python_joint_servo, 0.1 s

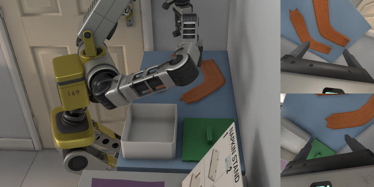R joints 121 35 -98 102 -63 95 -53, 400 -120 176, 0 0 -100, 87 50 0, 110. L joints 131 26 -111 77 -55 97 -134, 473 141 231, 0 0 -100, 0 100 0, 110. Torso joints 266. Base. Camera -83 -1292 936, 19 81 -56, 96 -28 -8
right.servo_j([2.114, 0.609, -1.703, 1.779, -1.096, 1.657, -0.932])
right.gripper.move(0.110)
left.servo_j([2.279, 0.453, -1.945, 1.344, -0.955, 1.690, -2.333])
left.gripper.move(0.110)
torso.move(0.266)
base.move(0.000, 0.000, 0.000)

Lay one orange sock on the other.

right.servo_j([2.106, 0.600, -1.707, 1.779, -1.102, 1.647, -0.918])
right.gripper.move(0.104)
left.servo_j([2.265, 0.459, -1.949, 1.343, -0.972, 1.674, -2.344])
left.gripper.move(0.104)
